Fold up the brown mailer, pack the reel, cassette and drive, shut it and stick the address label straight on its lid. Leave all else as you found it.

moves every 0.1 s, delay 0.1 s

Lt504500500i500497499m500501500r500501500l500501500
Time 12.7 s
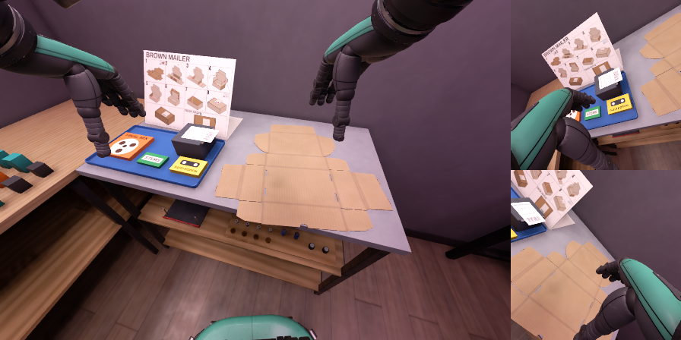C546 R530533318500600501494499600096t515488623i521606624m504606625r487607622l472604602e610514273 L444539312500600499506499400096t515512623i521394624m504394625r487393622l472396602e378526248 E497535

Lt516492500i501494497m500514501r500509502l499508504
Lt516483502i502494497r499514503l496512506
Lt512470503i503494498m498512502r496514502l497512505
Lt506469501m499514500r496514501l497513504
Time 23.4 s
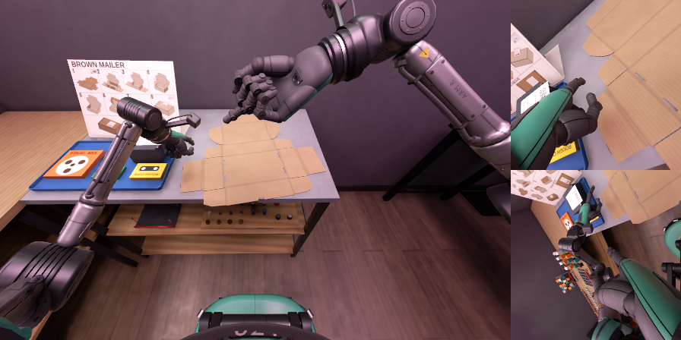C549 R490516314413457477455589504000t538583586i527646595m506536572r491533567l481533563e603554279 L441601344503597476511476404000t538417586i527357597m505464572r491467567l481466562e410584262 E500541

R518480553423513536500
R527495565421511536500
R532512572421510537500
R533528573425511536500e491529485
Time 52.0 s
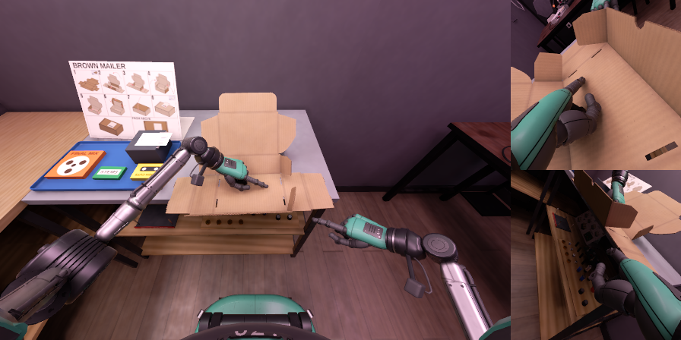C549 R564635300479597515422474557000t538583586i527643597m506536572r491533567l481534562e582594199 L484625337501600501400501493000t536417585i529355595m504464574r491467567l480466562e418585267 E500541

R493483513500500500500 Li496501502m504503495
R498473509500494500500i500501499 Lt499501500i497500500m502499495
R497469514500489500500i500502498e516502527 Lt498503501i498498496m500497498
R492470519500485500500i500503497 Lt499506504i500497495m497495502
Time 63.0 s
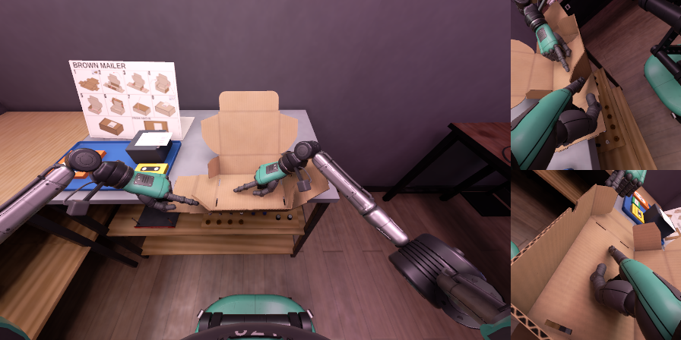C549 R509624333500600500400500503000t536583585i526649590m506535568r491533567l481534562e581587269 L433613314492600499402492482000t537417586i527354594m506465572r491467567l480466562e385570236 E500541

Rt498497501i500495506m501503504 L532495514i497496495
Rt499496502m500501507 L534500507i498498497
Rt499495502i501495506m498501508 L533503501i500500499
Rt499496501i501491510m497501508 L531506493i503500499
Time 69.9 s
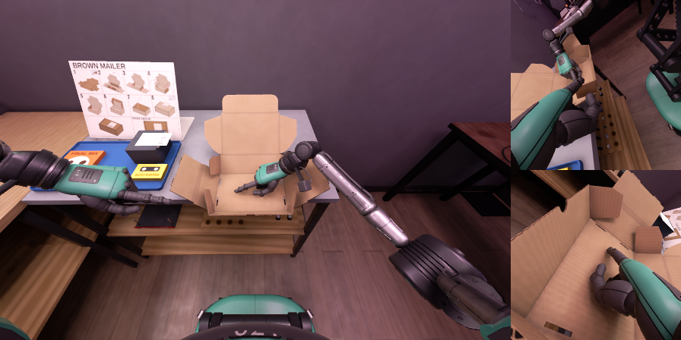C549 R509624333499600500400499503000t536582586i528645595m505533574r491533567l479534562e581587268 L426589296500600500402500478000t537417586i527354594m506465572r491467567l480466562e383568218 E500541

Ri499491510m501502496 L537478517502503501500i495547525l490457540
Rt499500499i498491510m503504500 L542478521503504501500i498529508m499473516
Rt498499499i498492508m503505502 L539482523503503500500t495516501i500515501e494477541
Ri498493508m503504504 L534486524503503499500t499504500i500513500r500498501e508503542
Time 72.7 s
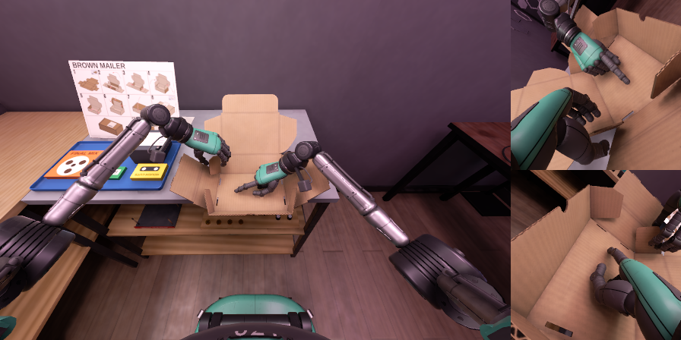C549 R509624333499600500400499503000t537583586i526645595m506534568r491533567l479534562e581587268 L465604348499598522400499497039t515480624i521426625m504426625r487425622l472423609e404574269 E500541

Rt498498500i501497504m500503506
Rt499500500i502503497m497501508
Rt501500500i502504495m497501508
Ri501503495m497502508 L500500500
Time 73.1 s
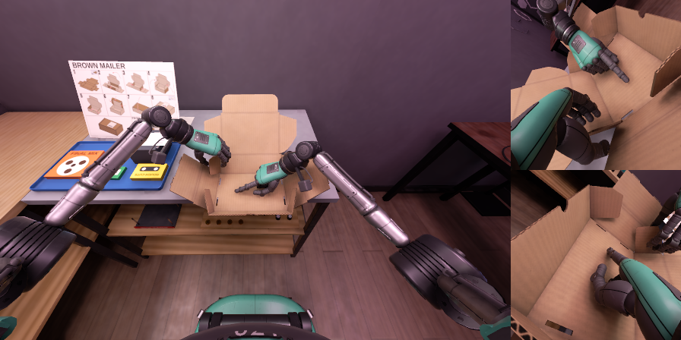C549 R509624333499600500400499503000t535582585i527646594m507536571r491533567l479534562e581587268 L464605349499598522400499497039t515480624i521426625m504426625r487425622l472423609e404574269 E500541

Rt501500500i500503495m498502507
Ri499498503m498501505 L499499500
Ri498495506m500500501
Ri499495507m502499496
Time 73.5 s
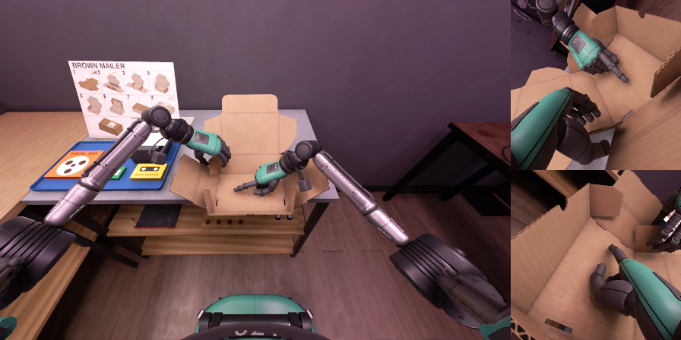C549 R509624334500600501400500504000t536583585i528649590m504536576r491533567l479534562e581587268 L464605348499598522400499497039t515480624i521426625m504426625r487425622l472423609e404574269 E500541

Ri499496505m503499494
Ri499493508m503499493 Lt500498500i500503500m500502500r500503500l500502500
Ri500492509m503500493 Lt500496500i500505500m500505500r500505500l500504500
Ri501491510 L501501500i500505500r500505500l500504500
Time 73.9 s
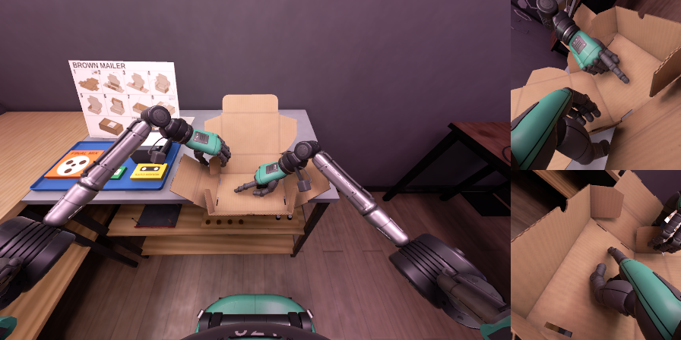C549 R509624333500600500400500503000t537583586i526646594m506535571r491533567l479534562e581587268 L464604348499598522400499497039t515480624i521426625m504426625r487426622l472424609e404574269 E500541

Ri502490510m500501499 Lt500496500i500505500m500505500r500505500l500505500
Rt499500499m497500505 Lt500497500i500505500m500505500r500505500l500505500
Rt497499499i502490510m497501508 L500500501t500497500i500505500m500505500r500505500l501505500
Rt499500499i502491509m497501508 Lt500497500i500505500m500505500r500506500l501506500
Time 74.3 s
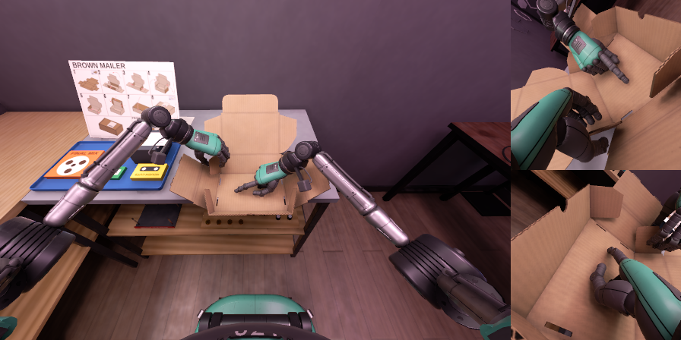C549 R509624333499600500400499504000t536583585i527645594m506535569r491533567l479534562e581587268 L465604348499598522400499497026t515475624i521434625m504434625r487433622l472431609e404574268 E500541

Rt501500500i502493508m498502508 Lt500496500i500505500m500505500r500506500l500506500
Rt502501501i501494507m499502507 Lt500496500i500505500m500505500r500506500l500505500
Ri499496506m500502505 Lt500496500i500505500m500505500r500506500l500506500
Ri498495507m502502501 Lt500496500i500505500m500505500r500506500l500506500
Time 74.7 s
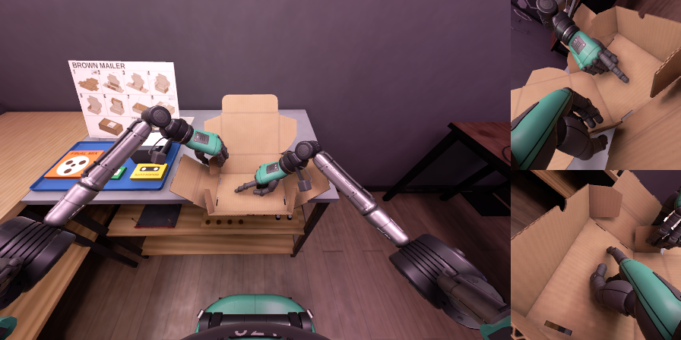C549 R509624333499600500400499504000t536583585i529645595m504535575r491533567l479534562e581587268 L464604348499598522400499497017t515471624i521439625m504439625r487440622l472437609e404574268 E500541

Ri496493508m503502497 Lt500496500i500505500m500505500r500506500l500506500
Rt501500501i496496505m503501496 Lt500496500i500506500m500505500r500506500l500506500
Ri498499502m503500494 Lt500496500i500506500m500505500
Ri499499500m501499494 Lt500497499i500502499m500500499r501502499l500505500
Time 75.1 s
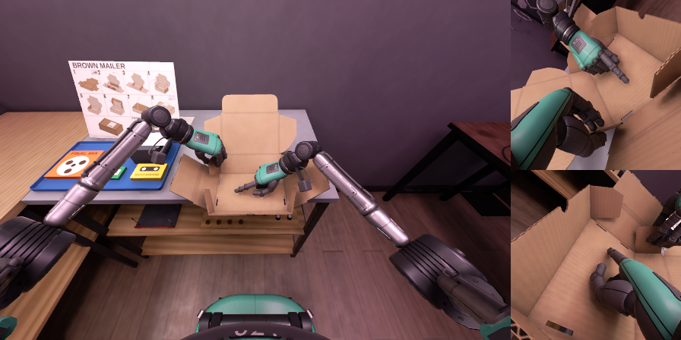C549 R509624333499600500400499503000t537583586i526645595m507537573r491533567l479534562e581587268 L465604348499598522400499497007t515467624i521445626m504445625r487446622l472444610e404574269 E500541

Ri502503496m499497495 Lt501489496i499504497m500501498r501504498
Ri503503495m497496498 Lt502482493i499507496m501503498r501505498
Ri504503495m497497502 Lt502480492i499508496r501505498
Rt498498500i504503495m497499505 Lt502482494m500505499r501506497
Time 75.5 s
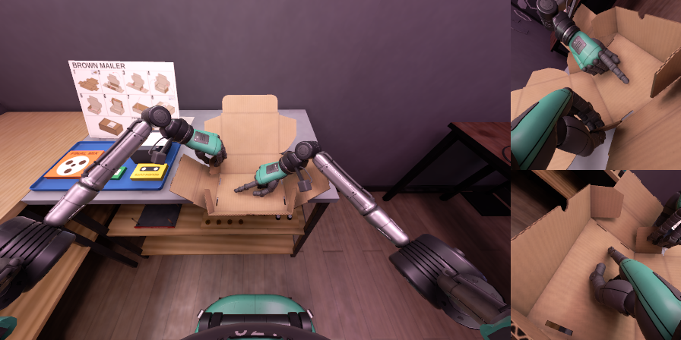C549 R509624333500600500400500503000t537583586i527647592m506534569r491533567l479534562e581587268 L465604348499598522400499497000t515463623i521450624m504447624r487446623l472449610e404574269 E500541

Rt499495503m498502508 L500500500m500505498
Rt499493505i501503495 Li500508497
Rt500492505i498499501m501504504
Rt500493504i497498503m503506502 L500501501
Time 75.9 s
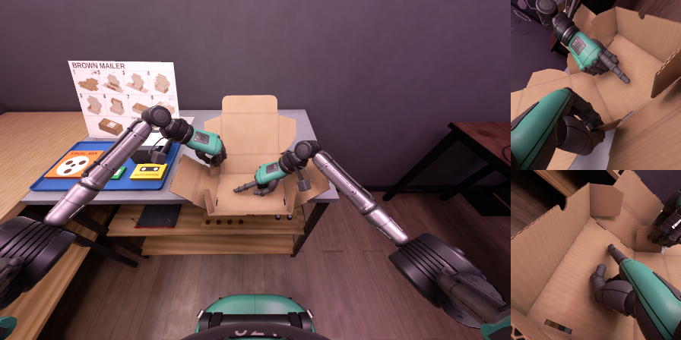C549 R509624333500600500400500504000t536581586i530649589m503533574r491533567l479534562e581587269 L465604348499598522400499497000t515463623i520450624m504447625r487446622l472449610e404574269 E500541

Rt500495502
L501501501
Rt499508496i499502497m500497497
Rt496511492i499504495m498495497
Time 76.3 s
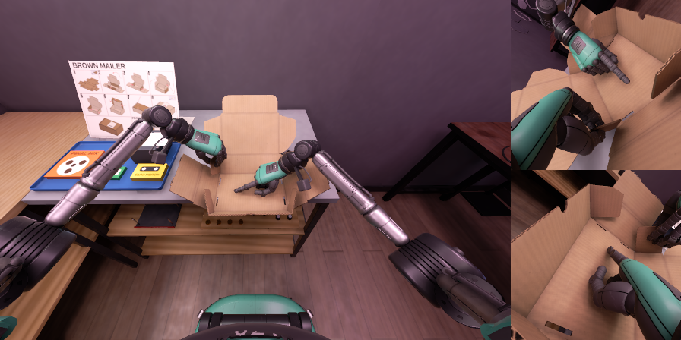C549 R509624333500600500400500504000t535578585i528647593m506538574r491533567l479534562e581587269 L465604348499598522400499497000t515463623i521450624m504447625r487446622l472449610e404574269 E500541

Rt495512490 L500501501
Rt499503500i500501498m497496496
Rt503497506i500495506m498498496 L501501501
Rt504494508i500494508m500500496
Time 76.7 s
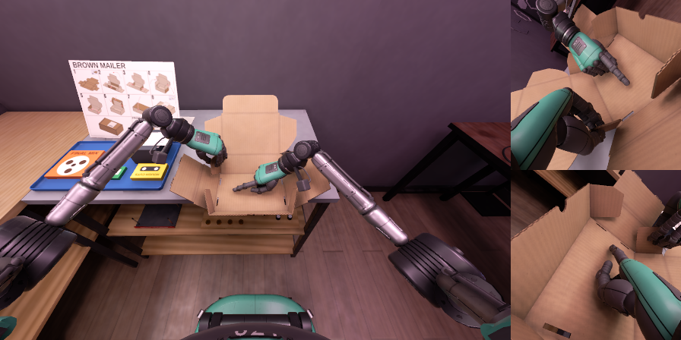C549 R509624333501600500400501503000t531589578i527650589m504534572r491533567l479534562e581587269 L465604348499598522400499497000t515463623i521450624m504447625r487446622l472449610e405574269 E500541

Rt503496505m502503498 L501501501
Rt502498503i500494507m503504500 L501501501
Ri501494508m503505503
Rt501499501i502494508m502504505 L502501500501499500500
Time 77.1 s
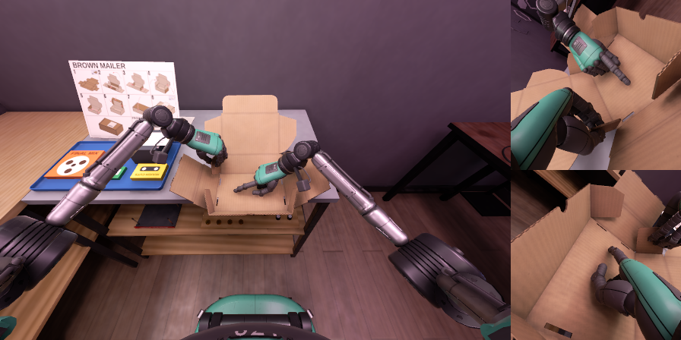C549 R509624333501600500400500503000t535584586i526647593m505536569r491533567l479534562e581587269 L466604348499598522400499497000t515463623i521450624m504448625r487447622l472449610e405574269 E500541

Rt501500500i503493508m501502506 L502502494506499500500
Rt501500500i503491510m499501507 L502504488512500500500
Ri502493509m498500506 L502505485515500500500
Ri501491509m497498504 L503507484515500500500i499509496m500505497r501503499
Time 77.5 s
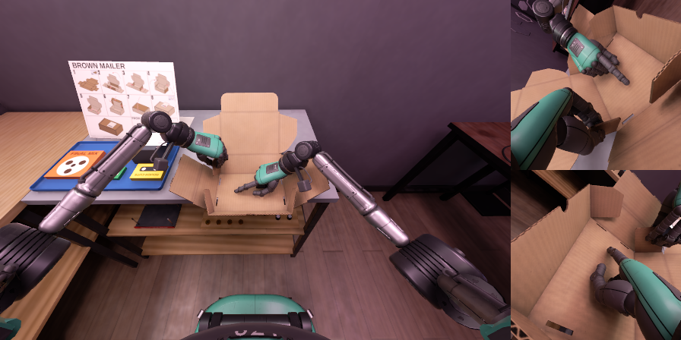C549 R509624333500600501400500504000t536583586i528646594m507537573r491533567l479534562e581587268 L466604346498595530400499497000t515462623i521450624m504448624r487448622l472449610e402575265 E500541

Ri499492508m497497500 L504509485515500500500
Ri497493507m497497496 L503510485515500500500
Ri495491510m499498493 L502512485515500500500
Ri495492508m501499492 L502513486514500500500
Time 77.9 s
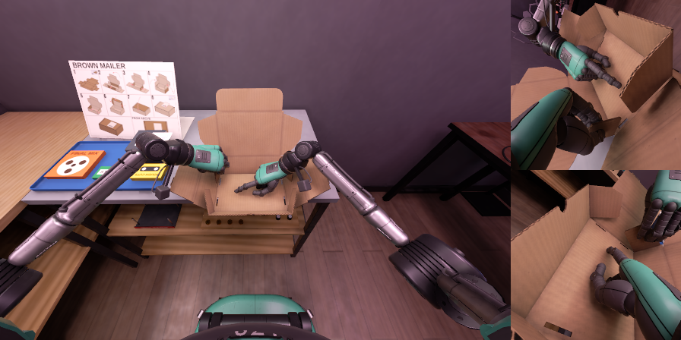C549 R509624333499600500400499504000t537583586i528645595m504534575r491533567l479534562e581587268 L468606341498586551400499497000t515462623i521449624m504449624r488448621l472449610e396577253 E500541

Ri495493508m503501494 L502510491509500500500
Ri496492509m503503498
Rt498498500i498493508m503505504 L500502500
Rt499495503i499492509m502503506 L500502500
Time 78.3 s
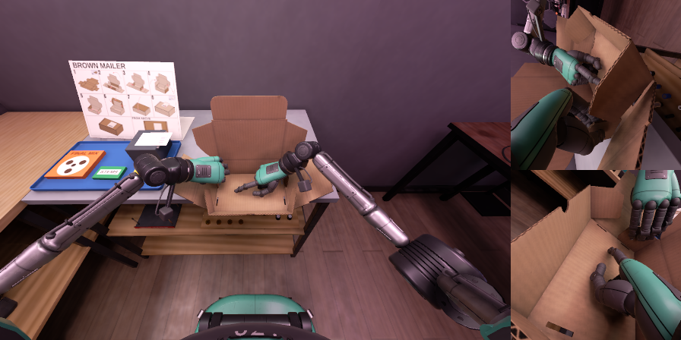C549 R509624333499600500400499503000t537583586i525645594m506535567r491533567l479534562e581587268 L468609338498578562400500496000t515462623i521449625m504449623r488449621l472449610e393578246 E500541

R502503499499502497500t499496502i500491510m500501508 Lt503484493i498510495m500503499r500501500
R503487493499506496500t499495502i501490510m498501508
R504468485499510495500i502490510m497500506e510500494
R503455479500511495500t499502497i503493506m498499500
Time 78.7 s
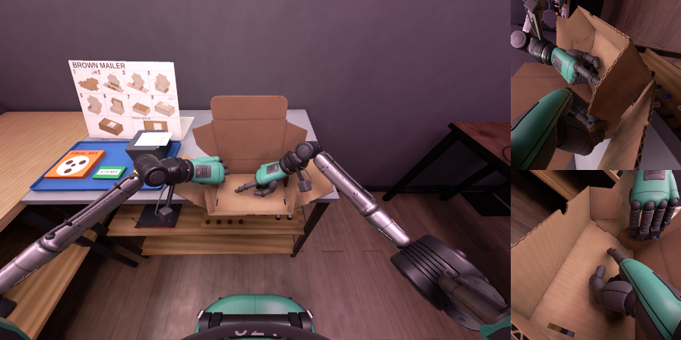C549 R509622332500600499400500506000t535579588i526641599m507537575r491533567l479534562e582587267 L468609337498578562400500497000t515462623i520449624m504449624r488449622l472449610e393578245 E500541

R501452476499511495500t501504497i501504496m500498496
R498453474498510493500t501505497i499507493
R494457471498510493500t502503499m501499497
R491468464498510494500i499504496
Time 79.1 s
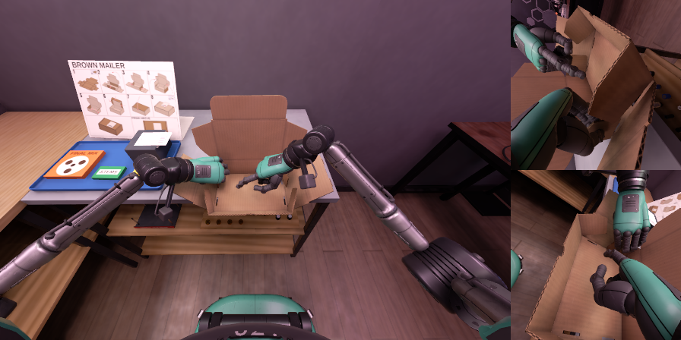C549 R510603322507600498403507521000t535581585i528640601m505536574r491533567l479534562e586585267 L468609337498578562400500497000t515462623i519449624m504449624r488449622l472449610e393578245 E500541

R488480457498510496500t501501501m500500499
R486494453499509499500t501500501
R484505452500507501500
R482516456501508503500
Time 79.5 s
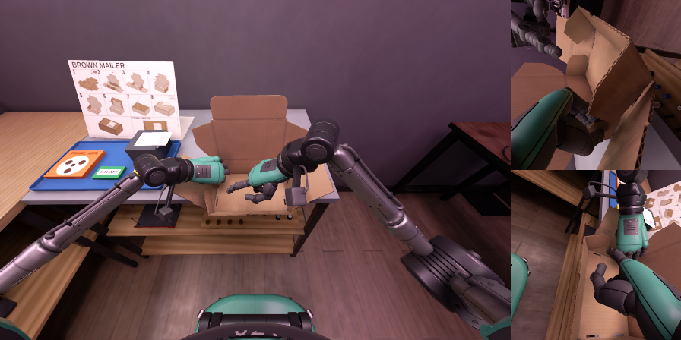C549 R506594305512599496407513535000t537583585i527644597m506536572r491533567l479534562e585586266 L468609337498578562400500497000t515462623i519449624m504449624r488449622l472449610e393578245 E500541

R481525462502509505500
R483536472503509508500
R487541481503508509500
R493529491502505506500
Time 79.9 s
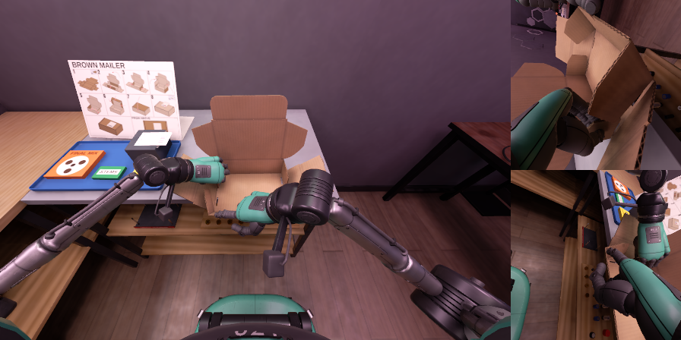C549 R499604290505600498411506546000t537583586i527644597m506536572r491533567l479534562e588592253 L468609337498578562400500497000t515462623i519449624m504449624r488449622l472449610e393578245 E500541

R498512497501502502500
hold
hold
R498510505501503502500 Lt504485495i501512495m501504498
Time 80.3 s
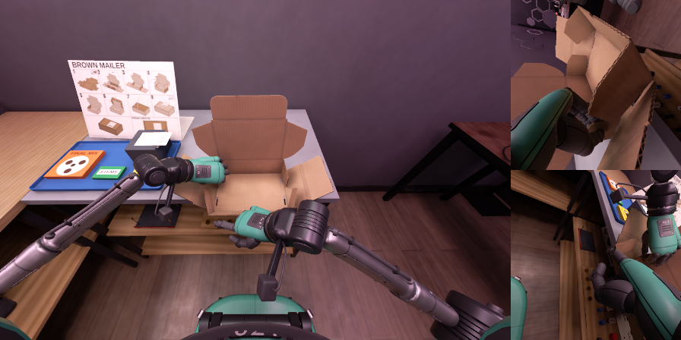C549 R497611287500600500414500550000t537583586i527644597m506536572r491533567l479534562e590593245 L468609337498578562400500497000t515462623i519449624m504449624r488449622l472449610e393578245 E500541

R497518510502505503500
R497512513502507502500
R496497515501509501500 Li498510495
R496490518500509500500l501499500
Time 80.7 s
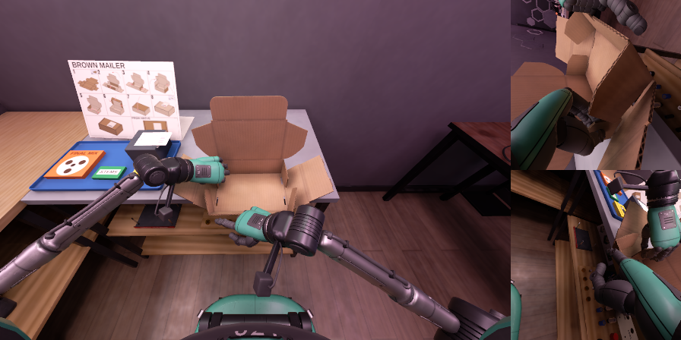C549 R495615291497600502418497557000t537583586i527644597m506536572r491533567l479534562e589595244 L468609337498578562400500496000t516463623i523450624m504449623r488449622l472449610e393578245 E500541

R496491518500507500500 L500502500501500500500
R498495512500504500500 L500503499508500500500
Ri497501498 L501504497515500500500
R500499501i496503497 L501504495519501501500
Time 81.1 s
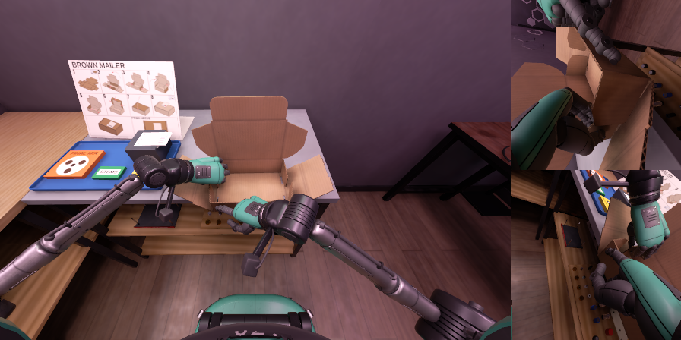C549 R494613296497600502422497563000t537583586i529642598m506536572r491533567l480533562e585595246 L468609337497576565400500496000t515462623i522449624m504449623r488449622l472449610e392578243 E500541

Ri494504495l500501500 L501504495520501501500
Ri494504495 L502504496521501500500
Ri494504494 L502504496519500500500t503483493i498511495m500504498l500501500
Ri497505494 L501503497512500500500
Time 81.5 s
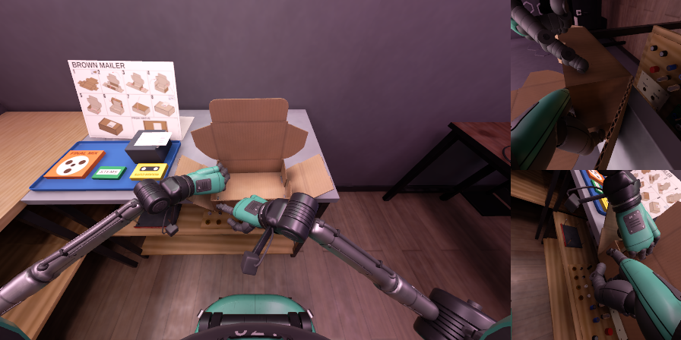C549 R494613297497600502422497563000t537583586i525643597m506536572r491533567l480534562e585596247 L469610337497555583400500497000t515463623i522450624m504449624r488449622l472449610e391580234 E500541

Ri499503496 L501502498505500500500
Ri502503497
Ri503502498
R501499499t500484518i500478519m500503520r499502519l500500515 L500503500
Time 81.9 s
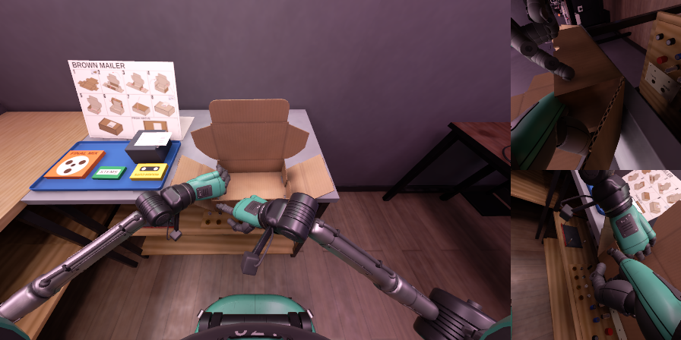C549 R494613297497600502422497563000t537583586i526644596m506536572r491533567l480534562e585596247 L469610336497546589400500497000t515462623i521450624m504449624r488449622l472450610e392581230 E500541

R506497490t485441538i493419527m498541551r496538552l496520541 L500503505
R514494482500500500500t479433535i493431524m498547548r496545549l493546544 L500502511
R529489488501493502500t483451519i497466507r498540527l494547528 L499502516
R542484500501486505500t489473503i500503501m500519506r500517505l498529507e551471486 L499502518
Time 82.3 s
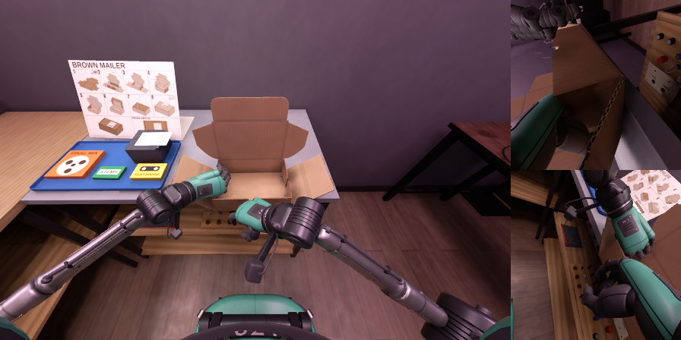C549 R497611293497600502423497563021t527537621i521580625m504566620r488560616l475552603e589595244 L469610338498547588400500497000t515462623i521450624m504449624r488449622l472450610e393581232 E500541

R551482509502483507500t495488500i500509501m500506501r500512502l500511499 L500502518
R554482511502483508500l500507499 L500502517
R555484513503485508500 L500502516
R555486514504488509500r500502500e542440476 L499502516
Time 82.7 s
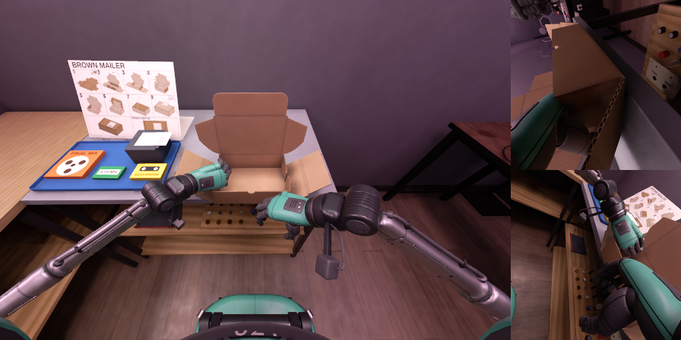C549 R515604295488599503412488545058t516510624i521584626m504584625r487583622l473583610e611579238 L469610345498547588400500497000t515462623i521450624m504449624r488449622l472450610e393581238 E500541

R555489516504491510500l500501500e530448474 L499502517
R555491518504493510500e516469472 L499502516
R556495519504496510500e501496472 L499503511502500500500t503483494i499512495r499500500
R556498519505498511500 L499503505503500500500
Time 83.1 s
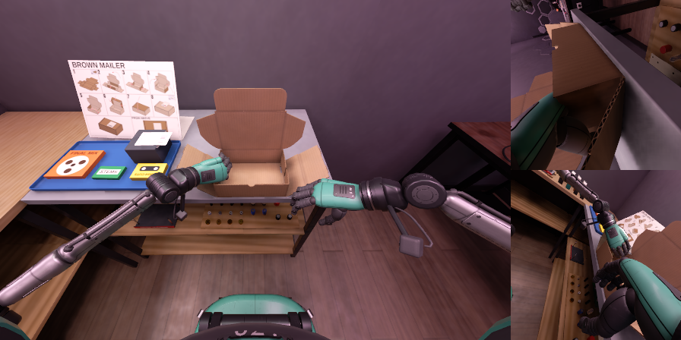C549 R540598303472596508409471530060t515509624i521584626m504584625r487585622l473587609e624559225 L469610351498546589400500497000t515462623i521450624m504449624r488449622l472450610e395581244 E500541

R555503518505501512500
R552507519505504512500 L499504501i497510495r501503499
R545510522504509511500
R536511526504512511500e488519498
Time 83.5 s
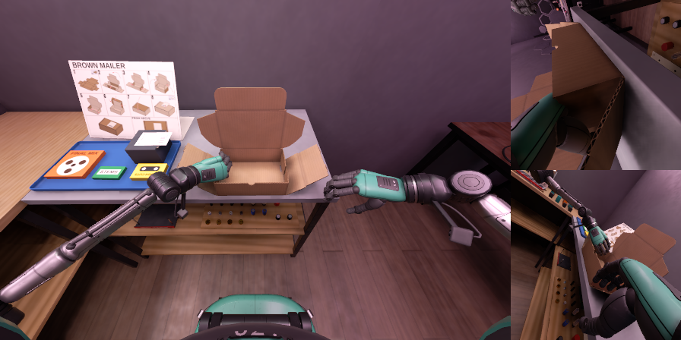C549 R559598310458590514415456528060t515509624i521584626m504584625r487585622l473587609e619567218 L469610352498545589400500497000t516463624i523450624m504449624r487449622l472450610e395581244 E500541

R520509537503510508500
R505506545502507505500
R498502534
hold
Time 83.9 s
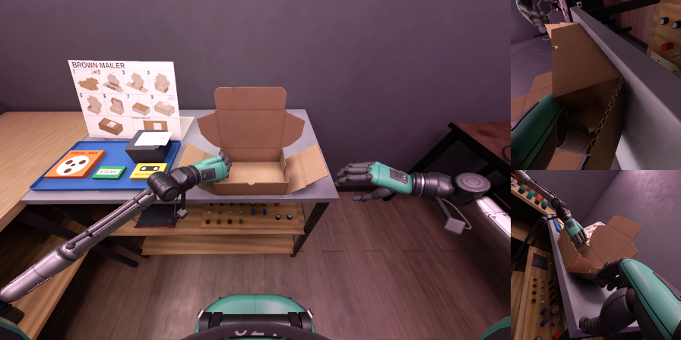C549 R568601324450583524425444537060t515509624i521584626m504584625r487585622l473587609e616573224 L469610352497546589400500497000t516463624i521450624m504449624r488449622l472450610e395581244 E500541

hold
hold
hold
hold
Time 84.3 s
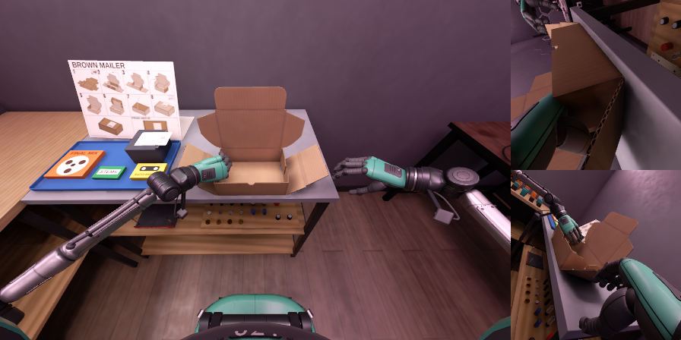C549 R567601327450583525426444537060t515509624i521584626m504584625r487585622l473587609e615574227 L469610352497546589400500497000t516463624i521450624m504449624r488449622l472450610e395581244 E500541

hold
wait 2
R497491512495506501500t500505500i500496500m500495500r500495500l500496500
R494481523491512502500
R493474529489515502500i500496500l500496500
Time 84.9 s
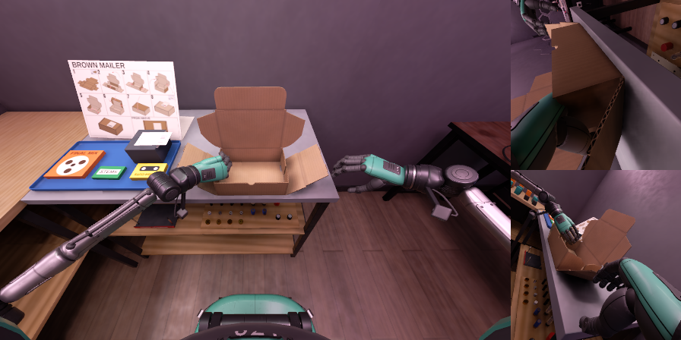C549 R566599330451584524429445544055t515511624i521582626m504582625r487582622l473584610e616574227 L469610352497546589400500497000t516463624i521450624m504449624r488449622l472450610e395581244 E500541

R493475529489515502500t500504500m500499500
R492475529489515502500t500510499i500496499m500498499
R492476529489515502500t499500500i500499500m501500500
R491476528489514502500t500497500m500501500
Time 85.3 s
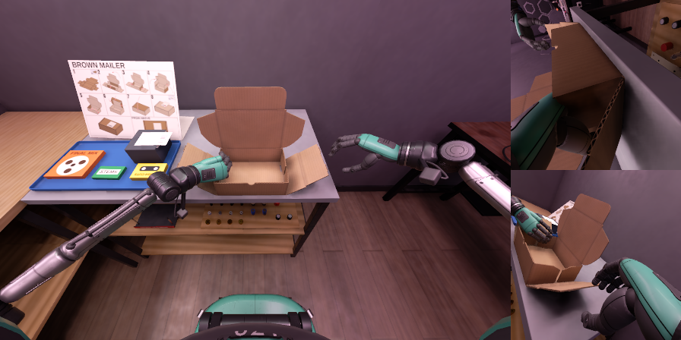C549 R563589342453586521441452565044t515519624i521578625m504579625r487580622l473582609e620566236 L469610352497546589400500497000t516463624i521450624m504449624r488449622l472450610e395581243 E500541

R491477528490514502500
R490477528490514502500
R488478527490514501500
R486479526490512501500
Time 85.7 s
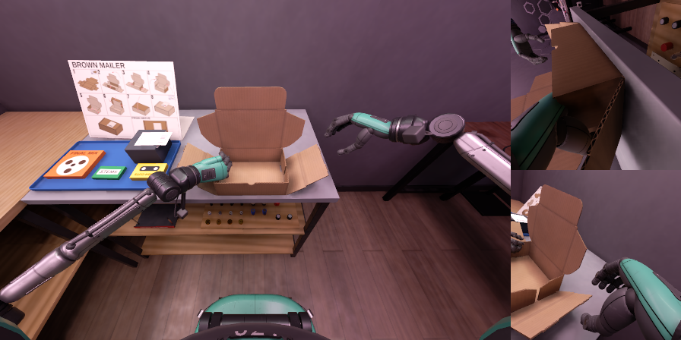C549 R559579353454587516457462582050t515514624i521579626m504580625r487580622l473582609e620561246 L469610352497546589400500497000t516463624i521450624m504449624r488449622l472450610e395581243 E500541

R484481526491511501500
R482483525492510501500
R478486524493509501500
R474490520494506500500
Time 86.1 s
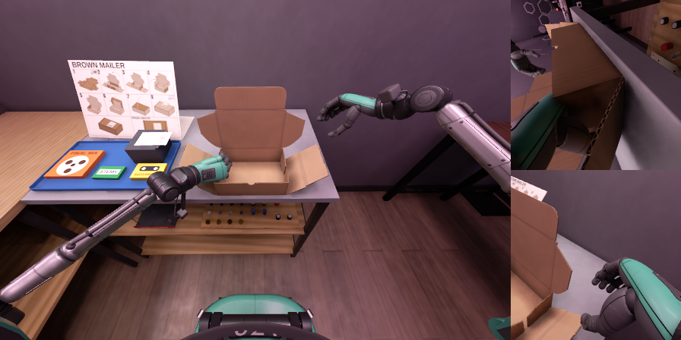C549 R552572362455589512470473592050t515514624i521579626m504580625r487580622l473582609e615561259 L469610351497546589400500497000t516463624i521450624m504449624r488449622l472450610e395581243 E500541

R470495516496503499500 Lt502482493m500503499r500503499
R466499508498500499500
R465502502500498500500
R468502500501494499500
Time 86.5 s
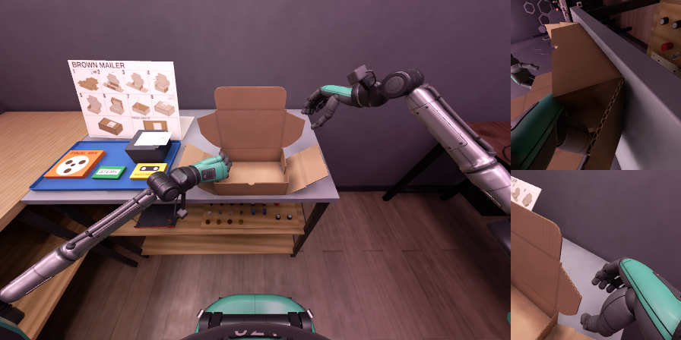C549 R540570367456589508473478594050t515514624i521579626m504580625r487580622l473582609e607562270 L469610351497546589400500497000t515463624i521450624m504449624r487449622l472450610e395581243 E500541

R474502502501490498500
R483501503502485498500
R489501503502482498500
R493499502503480497500
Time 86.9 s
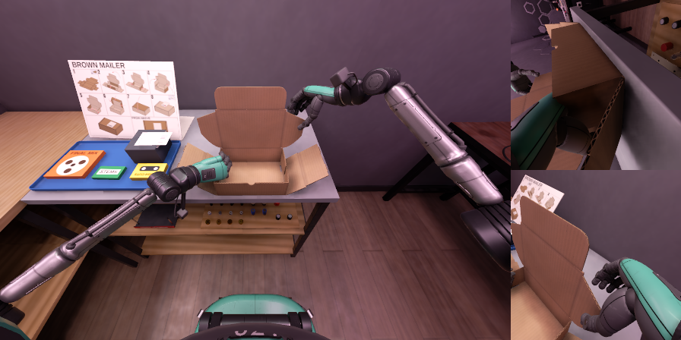C549 R530571367457590503458477588050t515514624i521579626m504580625r487580622l473582609e601563276 L469610351497546589400500497000t515463624i521450624m504449624r487449622l472450610e395581243 E500541

R494499501503480497500
R495500499503480497500
R495500499503480497500
R495500498503480497500
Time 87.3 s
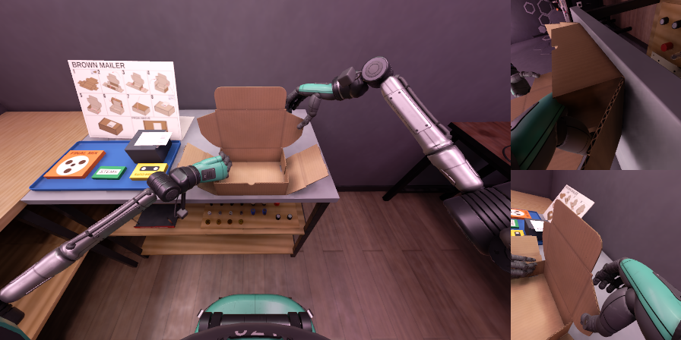C549 R528571367462592495434476571050t515514624i521579626m504580625r487580622l473582609e596562281 L469610351497546589400500497000t515463624i521450624m504449624r487449622l472450610e395581243 E500541

R495500498503481497500
R497500500504482497500
R499500503506483496500
R500499505507484496500
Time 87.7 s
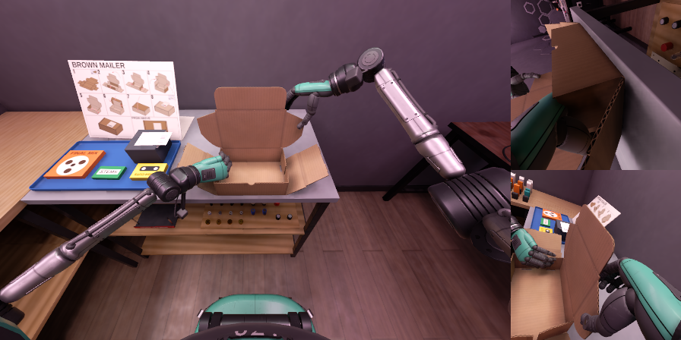C549 R527571366468594491416476549050t515514624i521579626m504580625r487580622l473582609e590559286 L469610351497546589400500497000t515463624i521450624m504449624r487449622l472450610e395581243 E500541

R500499505507486496500 Lt502482493i499510496r501504498
R500500503504491498500
Rt499500500
Ri501500499
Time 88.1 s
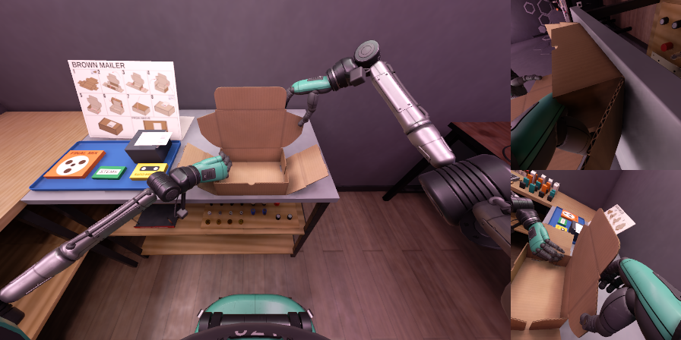C549 R527570367473596493409476533050t516514624i521579626m504580625r487580622l473582609e586556290 L469610351497546589400500497000t515463624i520450624m504449624r487450622l472450610e395581243 E500541

Rt498500500
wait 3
Rt498500500
R500500501
Ri500500501
Rt498500500
hold
R500500502502496499500i500499500
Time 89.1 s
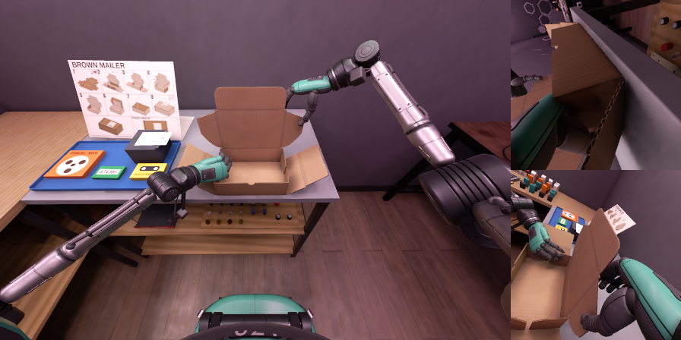C549 R527570367473596493409476533050t515514624i521580626m504580625r487580622l473582609e586556290 L469610352497546589400500497000t515463624i520450624m504449624r487450622l472450610e395581243 E500541

R500500503506490499500t498500500
R499500504508486498500
R498501505509484498500i500499500
R498501505509484499500
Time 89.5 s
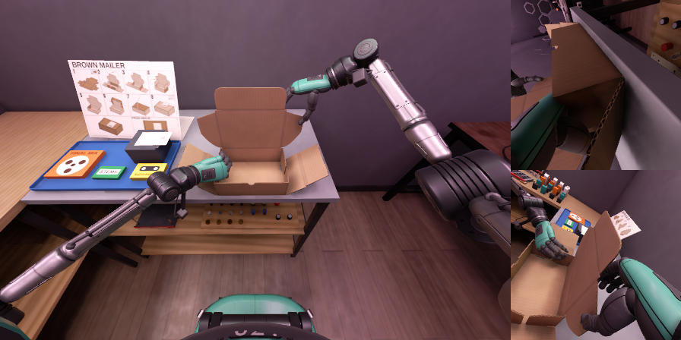C549 R527570369475597497405476518050t515515624i521579626m504580625r487580622l473582609e582553293 L469610352497546589400500497000t515463624i520450624m504449624r487450622l472450610e395581243 E500541

R498501505509484500500
R498500504507488500500
R498500502504493500500t496499500
R500500500500501499500
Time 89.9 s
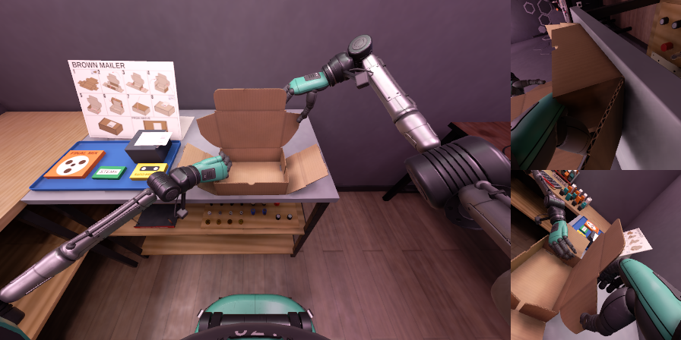C549 R526570370475597503403475498050t516515625i521579626m504580625r487580622l473582609e578550295 L469610352497546589400500497000t515463624i520450624m504449624r487450622l472450610e395581243 E500541

R502501499495509500500e511503495
R502501497492515500500
R502501496491516501500t497500500
R501500496491516502500m500499500
